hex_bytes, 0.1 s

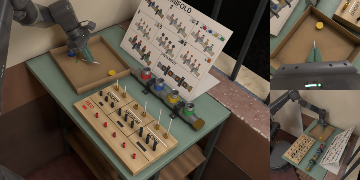R -128 818 958, 42 90 -11, -25 0 -97, 3. Base. Camera 855, 5 72 70, 100 -7 0

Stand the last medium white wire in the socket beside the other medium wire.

89982C7457BB7B181AFFF800800800
